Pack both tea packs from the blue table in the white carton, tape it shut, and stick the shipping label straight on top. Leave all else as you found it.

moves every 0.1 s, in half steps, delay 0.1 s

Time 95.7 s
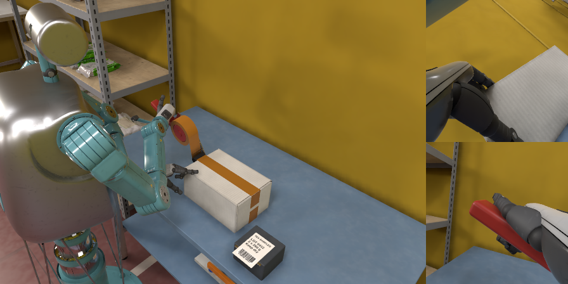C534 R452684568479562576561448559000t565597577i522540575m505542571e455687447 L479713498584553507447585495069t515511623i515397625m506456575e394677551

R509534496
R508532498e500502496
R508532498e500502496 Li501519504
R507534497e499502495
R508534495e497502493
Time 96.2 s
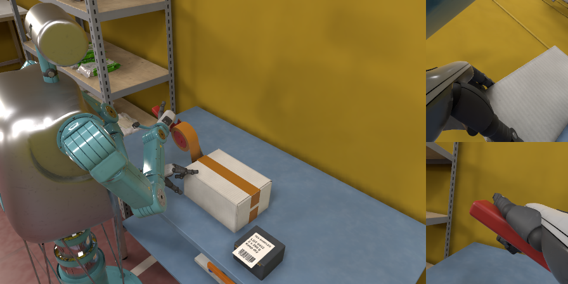C534 R452692569479562576561448559000t565597577i522540575m505542571e452689446 L479713498584553507447585495069t515511623i515397625m506456575e394677551

R509528496e499500497 Li501518504
R509518496e504500498
R507504500496500500500e504498500
R505486503500502507500e504498505 Li500517503
R505472508505502515500e502496508
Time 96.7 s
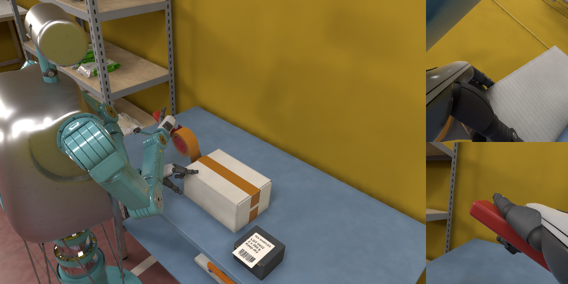C534 R452697569478561576562448559000t564597577i522540575m505542571e450690446 L479713498584553507447585495069t515511623i516398625m506456575e394677551

R500466512509502517500e499496509
R498472511506500513500e499496509
Rm501502492e501498505 Li501516503
R502496501
Li501515503
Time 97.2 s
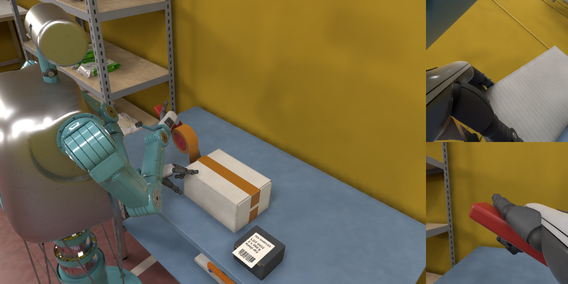C534 R452690571472552581569452555000t565596578i521540575m505542569e449689447 L479713498584553507447585495069t515511623i515398625m506456575e394677551

Ri501499493 Li501515503
Li501514503
Li501513502
R500500500 Li501512502
hold
Li501511502
R500500500 Li501510502
Li501509502
Li501509502
R505494499498500499500 Li501508502
R521476489505502510500 Lm500501499
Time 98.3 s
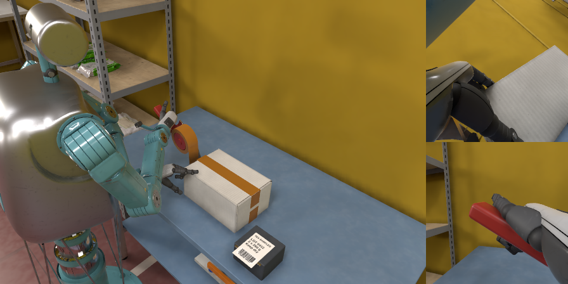C534 R452690571472552581569452555000t565596578i522539575m505541569e448689447 L479714498584554507447584495070t515511623i515396624m506456575e394677551

R540456477514502523500e523500477 Li500508502
R548446471519502530500e527500472 Li500508502
R551442470519502530500e523498474 Li500507501
R550442472520504529500e519500476
R550444472520504529500e517500480
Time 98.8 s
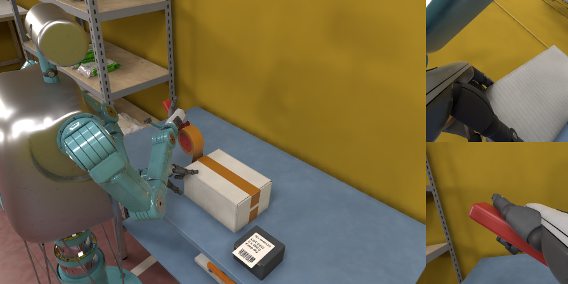C534 R461679566464533587579460547000t565596578i522539575m505541569e452690442 L479714498584554507446584495070t515511623i515395624m506457574e394677551

R547446472519504530500e513500482 Li501507501
R546448474518502528500i500499492e511498486 Li501507502
R529466483511502516500e507498492 Lm500499500
Re504500498 Li501506501
R502500501497500501500
